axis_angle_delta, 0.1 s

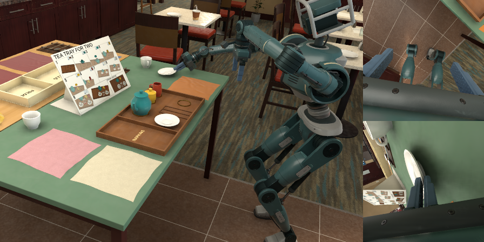R 649 -509 31, 82 17 -55, -54 -11 -84, 5. L 408 84 259, 0 0 -100, 0 -100 0, 110. Base. Camera 775 1516 810, -8 -87 -49, -100 5 8

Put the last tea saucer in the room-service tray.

right position: -0.1 0.0 0.3; rotation: -0.11 0.97 0.22 1.1; gripper: 0.0
left position: 0.0 0.0 0.0
base: 0.0 0.0 0.0
